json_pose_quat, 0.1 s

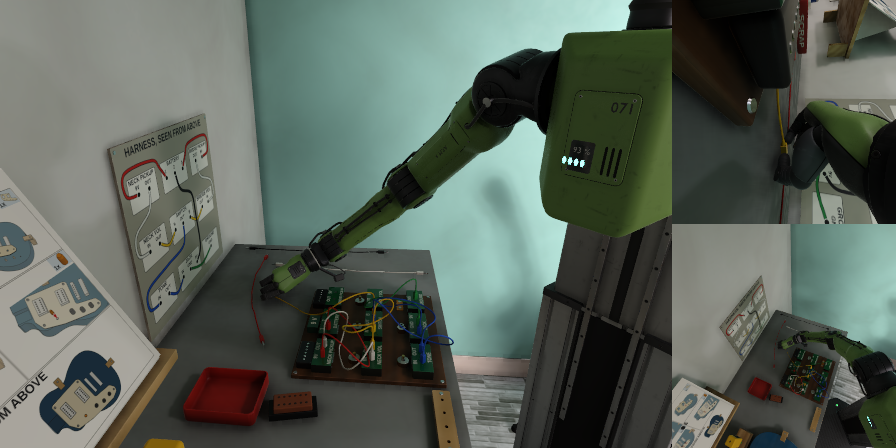R 312 -666 802, 45 -65 -61, 86 50 10, 8, tips 16 30 106, 18 63 108, 7 44 74, -10 40 66. Base. Camera 689 270 1412, -50 -78 -38, -84 55 -2
{"arm": {"position": [0.312, -0.666, 0.802], "rotation": [0.402, 0.465, 0.769, -0.176], "gripper": 0.008, "thumb": [0.016, 0.030, 0.106], "index": [0.018, 0.063, 0.108], "middle": [0.007, 0.044, 0.074], "ring": [-0.010, 0.040, 0.066]}, "base": [0.000, 0.000, 0.000]}

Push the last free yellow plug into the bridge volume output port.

{"arm": {"position": [0.313, -0.666, 0.801], "rotation": [0.402, 0.467, 0.768, -0.174], "gripper": 0.003, "thumb": [0.018, 0.033, 0.106], "index": [0.019, 0.058, 0.108], "middle": [0.007, 0.044, 0.073], "ring": [-0.010, 0.041, 0.066]}}
